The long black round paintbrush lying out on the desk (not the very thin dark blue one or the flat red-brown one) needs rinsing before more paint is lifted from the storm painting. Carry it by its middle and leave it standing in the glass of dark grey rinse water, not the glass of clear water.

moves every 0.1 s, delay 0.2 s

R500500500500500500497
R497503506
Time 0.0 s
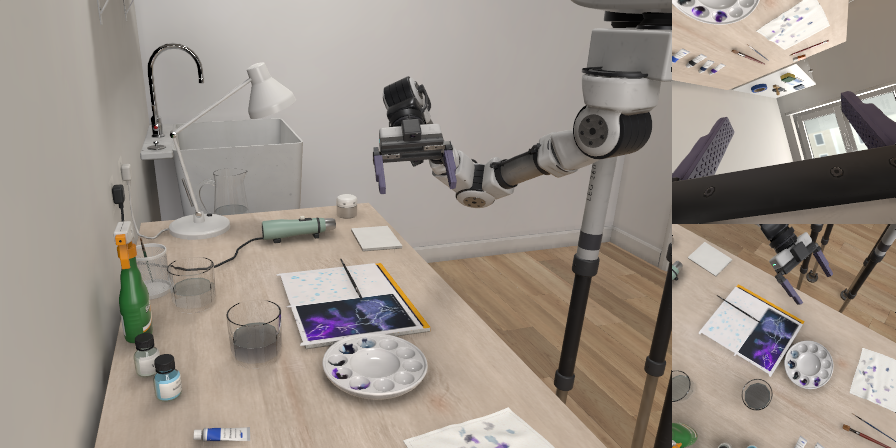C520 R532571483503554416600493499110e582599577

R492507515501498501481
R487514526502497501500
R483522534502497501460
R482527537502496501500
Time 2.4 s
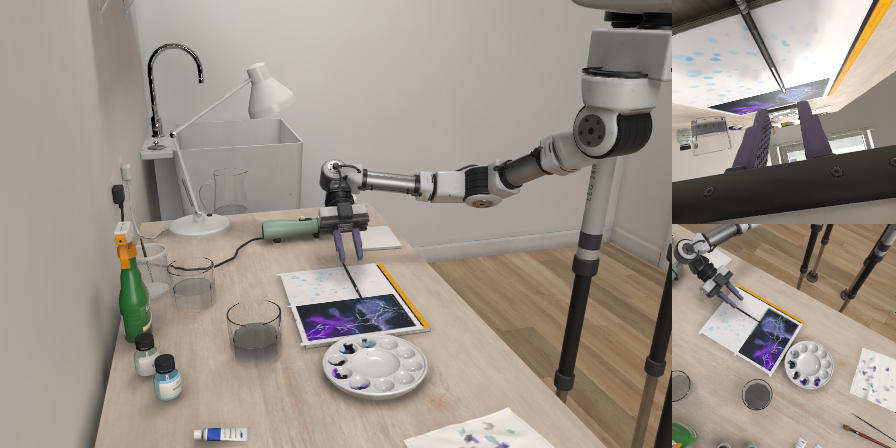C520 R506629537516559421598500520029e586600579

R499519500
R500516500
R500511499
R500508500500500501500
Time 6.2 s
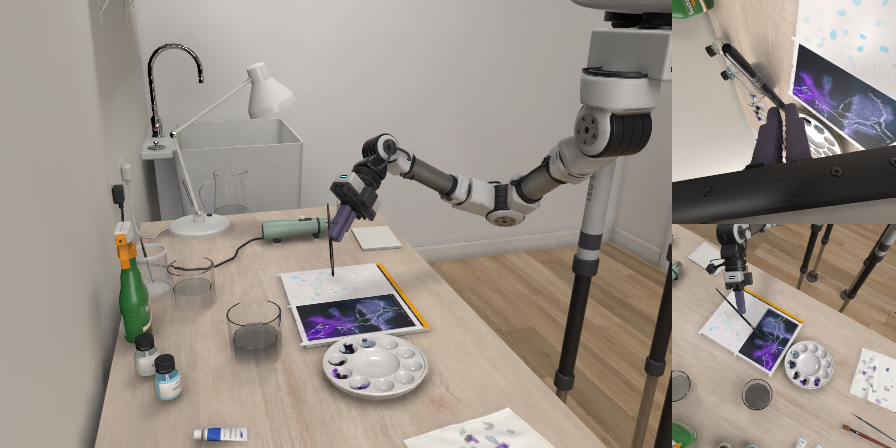C520 R494607517451563440550577540005e600611577

R490485476514499513500e481491498
R489485476515499512500
R489486475516500511500
R489487473516500510500
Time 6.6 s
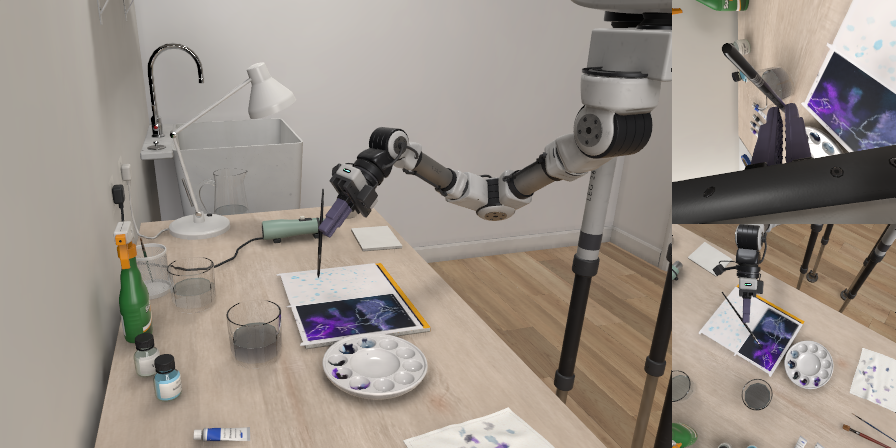C520 R490600507439565453535574557005e591606577

R489488472516499509500
R488490472517499508500
R488491472518499507500
R488493471518499505500
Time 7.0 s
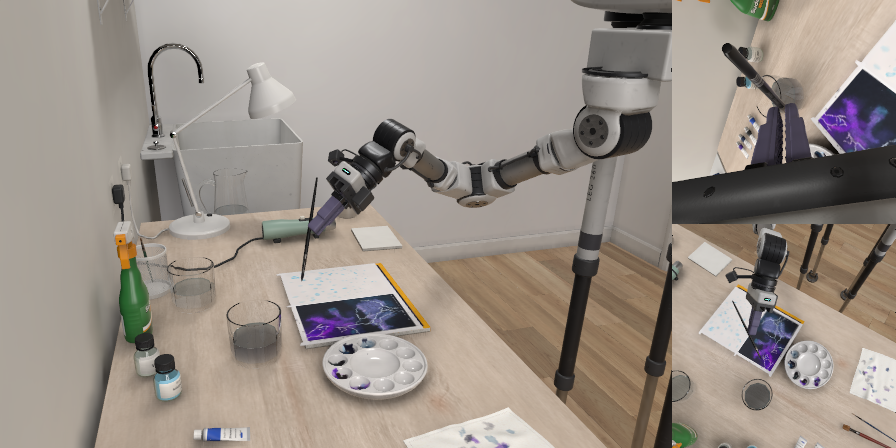C520 R485595495431566469525562575005e577596575

R488494471518499504500e461473477
R487495471519499504500e462472473
R487496471519499503500e464470470
R487497471519499501500e466469466
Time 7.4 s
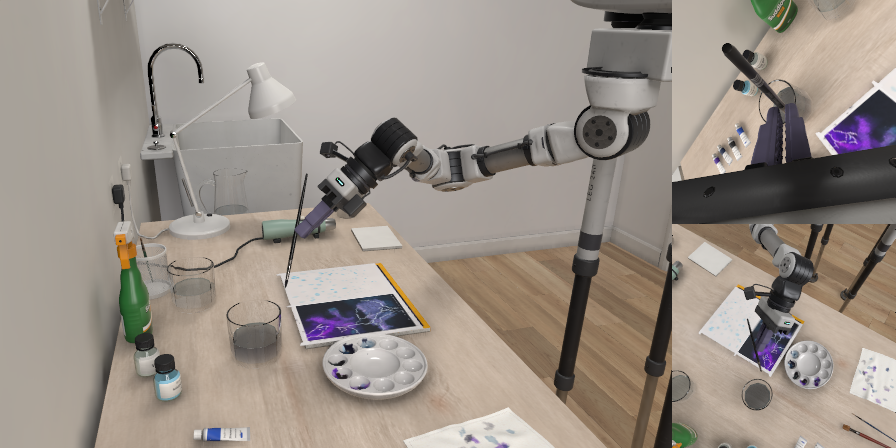C520 R479592482427567487520540589005e560584566

R487499472518498500500e470472463
R488501475517498499500e476477465
R489502479515499499500
R492502483512499499500
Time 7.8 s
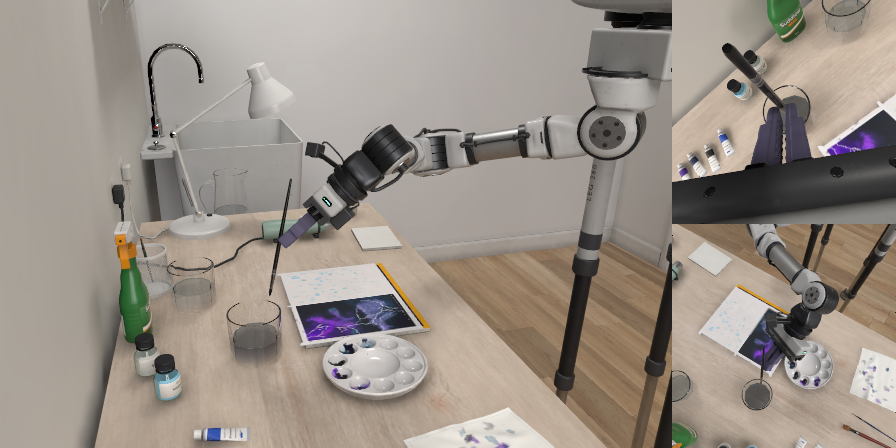C520 R473591470427568504518514597005e547571550

R495501488508499499500e490481482
R497501494504499499500e495487492
hold
hold
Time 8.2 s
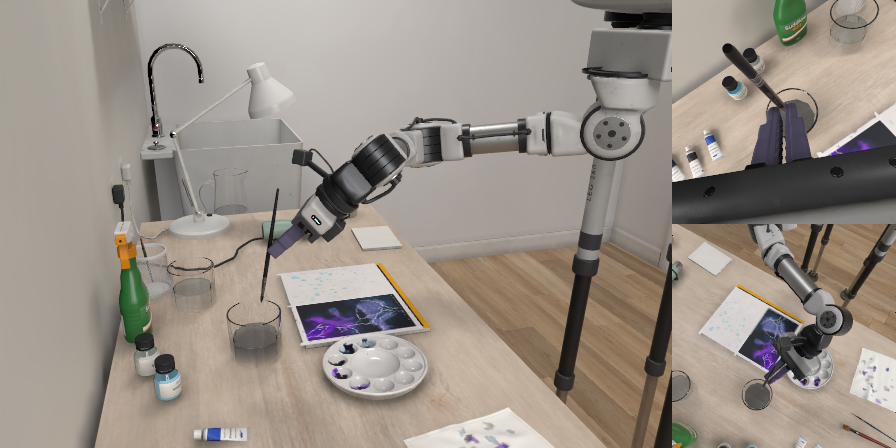C520 R471592465428568512517500599005e542564542

R500500500500500500500
R501501500
R502508500501500501500
R502517500501500503500
R503525499501500505500e501500503
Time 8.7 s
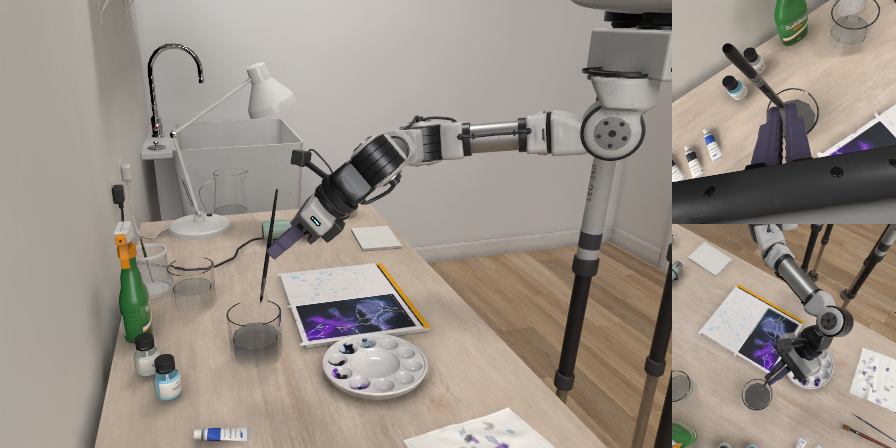C520 R471593465428568512517500599005e542565542

R505530499501500506500e500493503
R505532500501500507500e499491501
R504532500501500506500e499495499
R502528500501500504500e498494496
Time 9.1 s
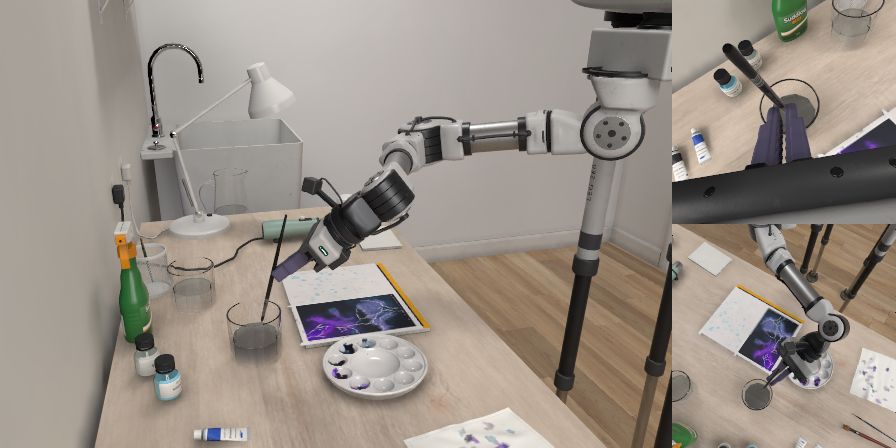C520 R473606464422561514517500598005e542564543

R501521500500500502500e497491494
R501514500e497490494
R500509500500500500500e498493496
Re499496498
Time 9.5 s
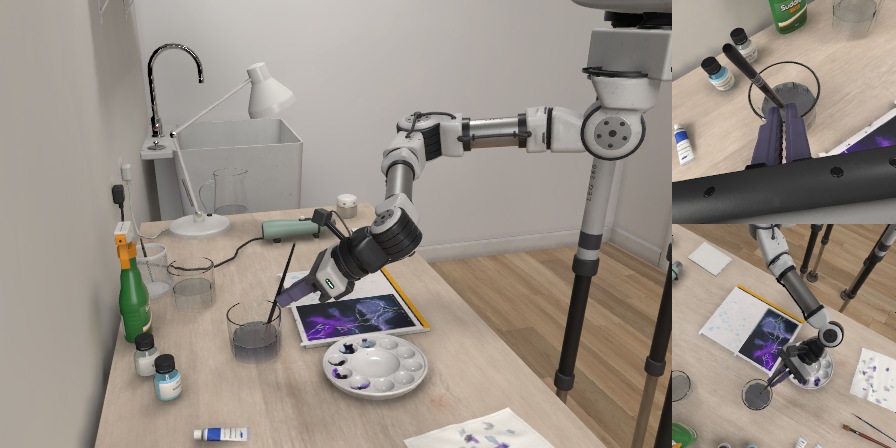C520 R473616464419557514517500598005e541560541

R500501500
hold
hold
R500500500500500500531
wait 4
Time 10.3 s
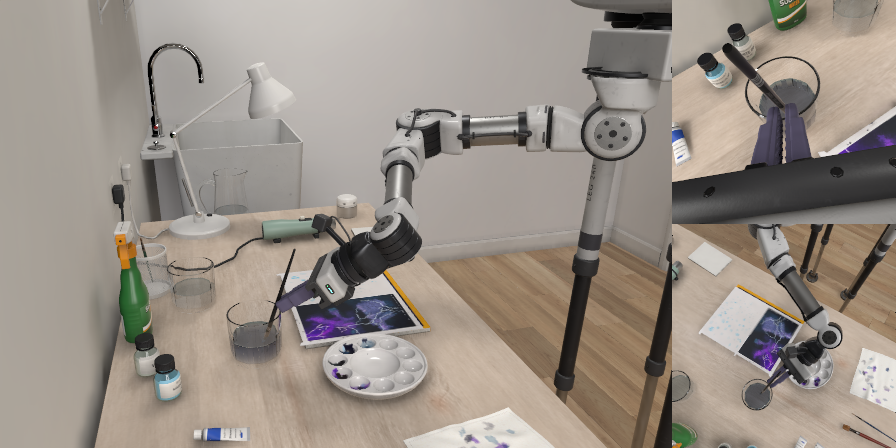C520 R473617464419557514517500598005e541559540

hold
hold
hold
R502499500500500500509
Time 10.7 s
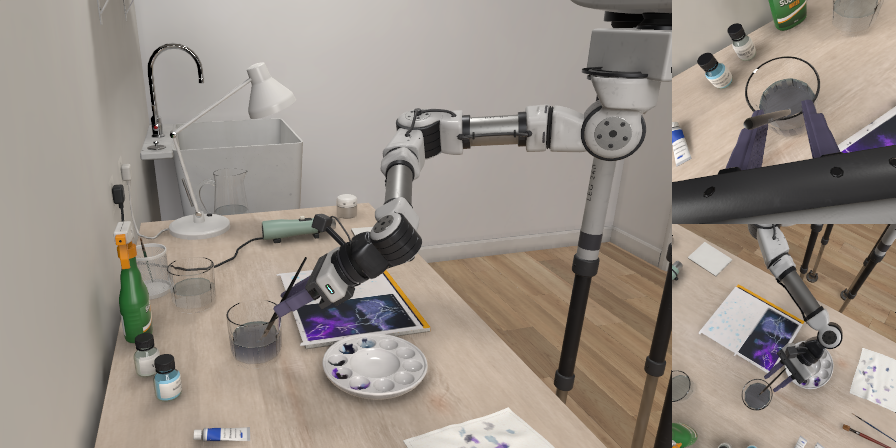C520 R473617464419557514517500598036e541560540

R505496499
R512491498500500500523
R520486497
R528480495500500500535
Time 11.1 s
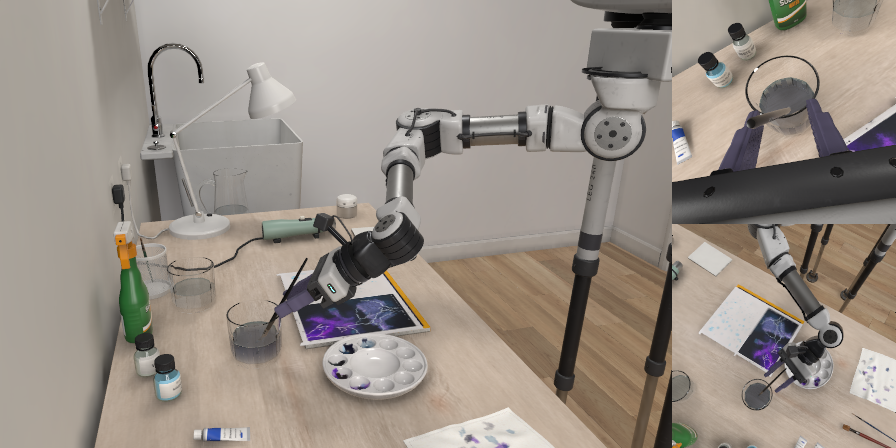C520 R475615464419557514517500598052e541558541

R535475494e498479498
R537474494500500500527
R534475494e499465492
R527480496e500464491
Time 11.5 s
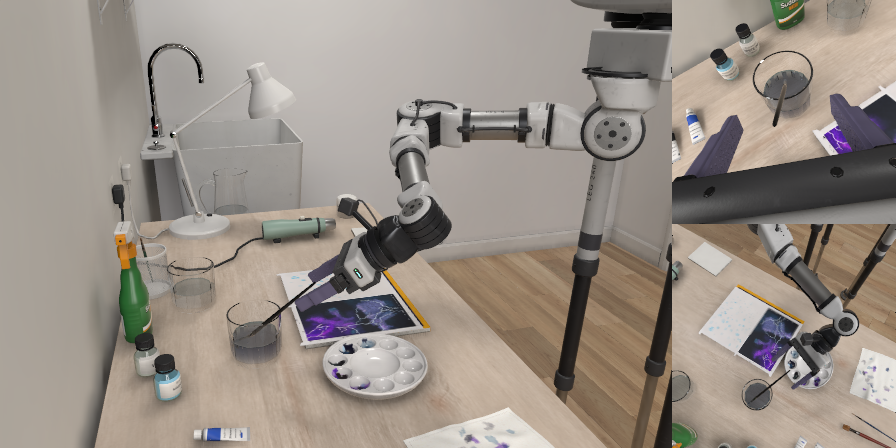C520 R490605461419557514517500599109e541551541

R519486497e500479492
R511492498
R504497499
R501500500
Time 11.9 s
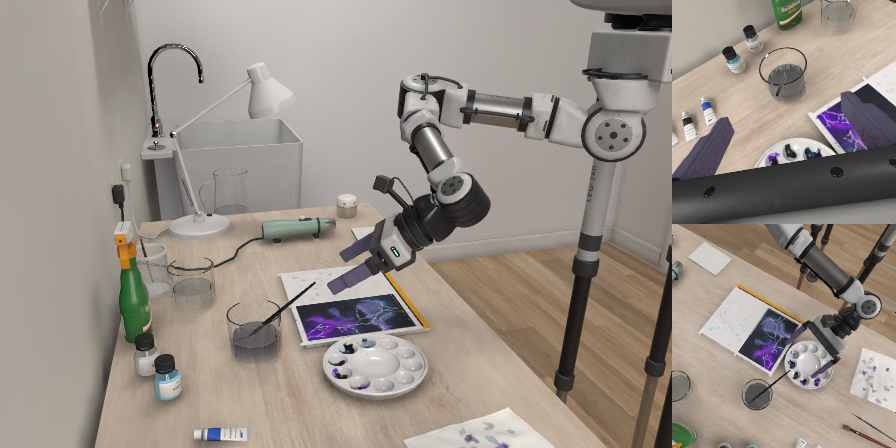C520 R499598460419557514517500599110e541541538

hold
hold
hold
hold
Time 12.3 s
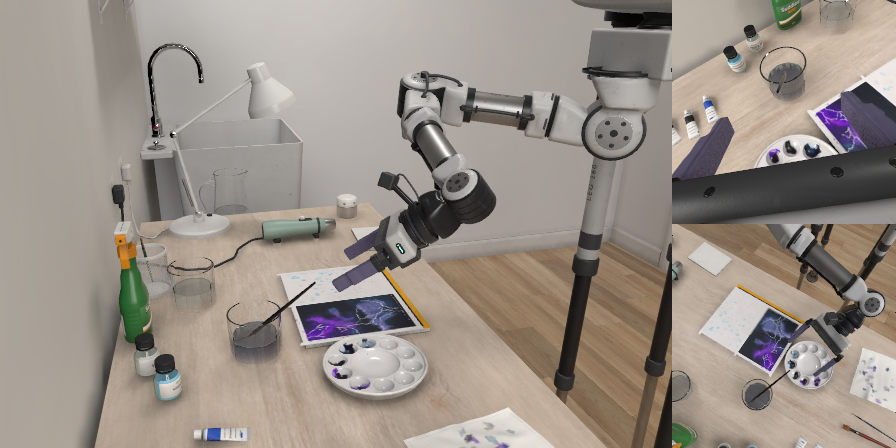C520 R499598460419557514517500599110e541541538

hold
hold
hold
hold
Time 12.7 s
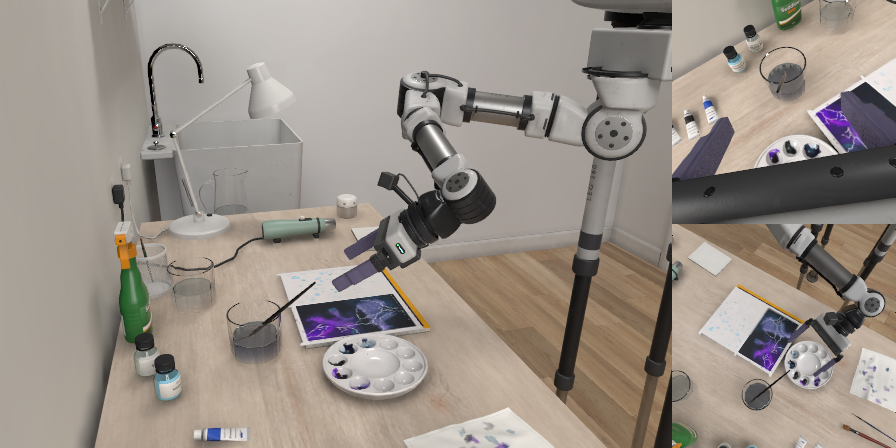C520 R499598460419557514517500599110e541541538

hold
